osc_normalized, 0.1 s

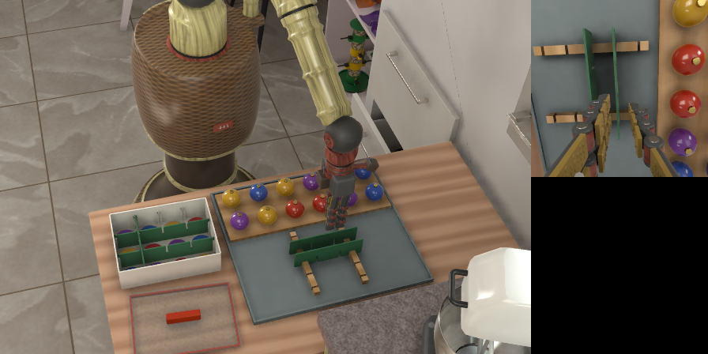R 703 73 114, 0 0 -100, -99 16 0, 23. Base. Camera 1717 -641 1557, -61 32 -73, 43 90 3

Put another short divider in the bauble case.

[0.001, -0.009, -0.001, 0.000, 0.000, 0.000, 0.65, 0.000, 0.000, 0.000]
